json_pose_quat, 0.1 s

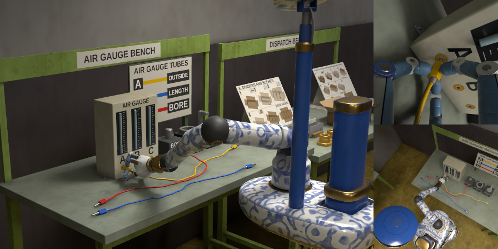R 664 267 903, 94 1 -33, 18 -86 47, 16, tips 0 -16 133, 14 8 133, -14 8 133. Base. Camera -986 1685 1671, 66 -71 -26, -73 -68 0
{"arm": {"position": [0.664, 0.267, 0.903], "rotation": [0.145, 0.788, 0.216, 0.558], "gripper": 0.016, "thumb": [0.000, -0.016, 0.133], "index": [0.014, 0.008, 0.133], "middle": [-0.014, 0.008, 0.133]}, "base": [0.000, 0.000, 0.000]}

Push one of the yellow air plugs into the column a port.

{"arm": {"position": [0.664, 0.267, 0.904], "rotation": [0.144, 0.786, 0.218, 0.561], "gripper": 0.011, "thumb": [0.000, -0.017, 0.133], "index": [0.010, 0.006, 0.133], "middle": [-0.011, 0.006, 0.133]}}
